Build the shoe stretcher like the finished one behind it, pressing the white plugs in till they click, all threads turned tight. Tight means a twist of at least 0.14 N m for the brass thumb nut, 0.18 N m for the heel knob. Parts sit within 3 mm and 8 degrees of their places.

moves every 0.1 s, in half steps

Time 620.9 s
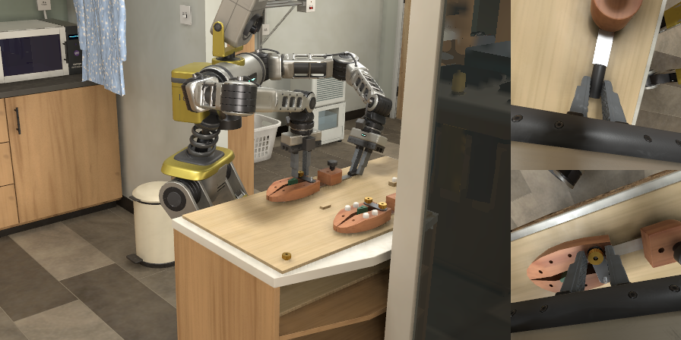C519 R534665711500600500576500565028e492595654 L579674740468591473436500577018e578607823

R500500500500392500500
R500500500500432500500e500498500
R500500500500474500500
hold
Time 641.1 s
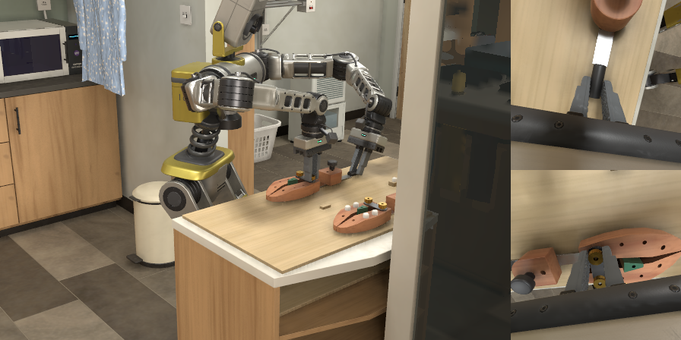C519 R542665701500600500423500436020e490592654 L579674740468591473436500577018e578607823

R500500500500612500500
R500500500500612500500
R500500500500612500500e499490501
R500500500500614500500
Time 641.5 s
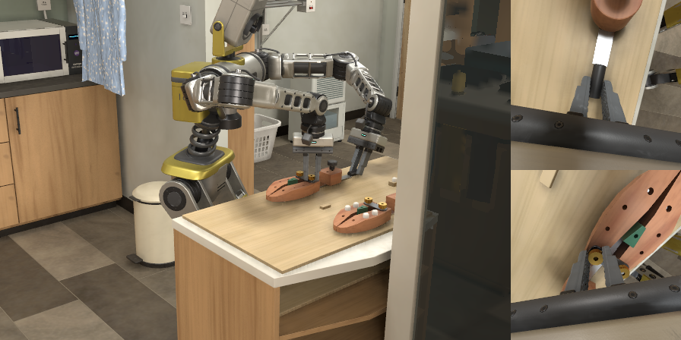C519 R542665701500600500401500514020e490591655 L579674740468591473436500577018e578607823

R500500500500606500500
R500500500500566500500
R500500500500524500500
hold
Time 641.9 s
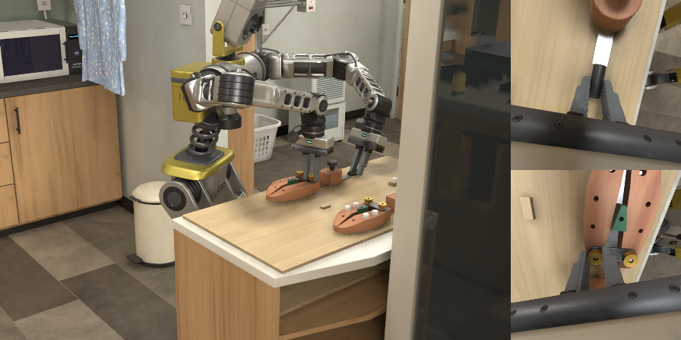C519 R542665701500600500415500552020e490590655 L579674740468591473436500577018e578607823

hold
R500500500500454500510
R500500500500406500508e500502500
R501500501500388500500
